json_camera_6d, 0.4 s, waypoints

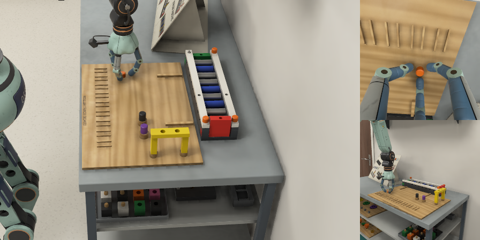R -178 -149 1862, -6 78 63, 29 -59 76, 32, tips 0 -24 146, 21 12 146, -21 12 146. Base. Camera 1951, 6 -77 -63
{"arm": {"position": [-0.178, -0.149, 1.862], "rotation": [-0.956, -0.225, 0.187, 0.286, -0.590, 0.755], "gripper": 0.032, "thumb": [0.000, -0.024, 0.146], "index": [0.021, 0.012, 0.146], "middle": [-0.021, 0.012, 0.146]}, "base": [0.000, 0.000, 0.000]}

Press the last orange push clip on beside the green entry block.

{"arm": {"position": [-0.178, -0.149, 1.862], "rotation": [-0.956, -0.224, 0.188, 0.286, -0.589, 0.755], "gripper": 0.014, "thumb": [0.000, -0.018, 0.146], "index": [0.015, 0.008, 0.146], "middle": [-0.014, 0.009, 0.146]}, "base": [0.000, 0.000, 0.000]}
